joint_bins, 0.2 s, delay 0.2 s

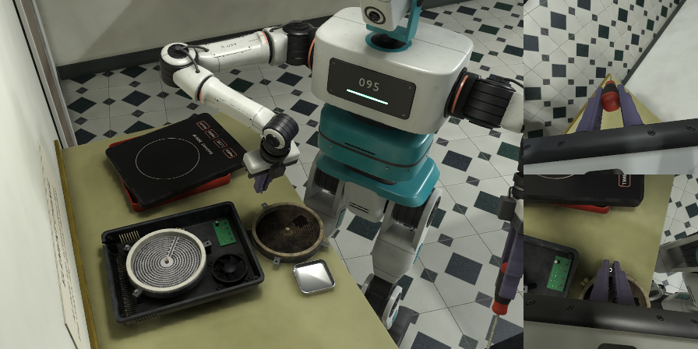R joints 93 37 -103 127 -86 97 -150, 284 -196 100, -16 -31 -94, -87 50 -1, 7. L joints 121 88 -97 130 -98 93 146, 410 403 272, 45 14 -88, 85 25 47, 27. Torso joints 367. Base. Camera 1101 338 1035, -62 -40 -68, -55 84 0

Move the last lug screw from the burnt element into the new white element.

132 133 127 89 140 119 147 9 129 128 129 127 129 129 128 0 126 128 128 128
